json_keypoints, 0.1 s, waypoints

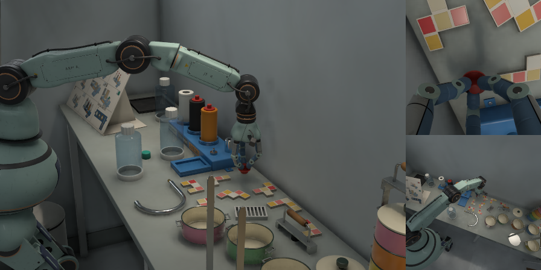R 619 -289 59, 2 0 -100, -72 70 -1, 10, tips 0 -12 146, 12 8 146, -12 7 146. Base. Camera -88 -1579 777, 37 85 -39, 92 -39 1
{"arm": {"points": [617.1, -288.5, 179.0, 629.7, -299.2, 59.2, 608.1, -278.0, 58.9], "thumb": [0.0, -11.6, 146.1], "index": [12.2, 7.6, 146.5], "middle": [-11.7, 6.7, 146.3]}, "base": [0.0, 0.0, 0.000]}

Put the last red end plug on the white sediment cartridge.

{"arm": {"points": [608.6, -268.3, 221.8, 625.6, -274.3, 102.7, 610.6, -261.0, 101.6], "thumb": [0.0, -3.2, 142.1], "index": [1.0, 0.9, 140.2], "middle": [-1.6, 1.2, 140.6]}, "base": [0.3, 0.6, 0.000]}
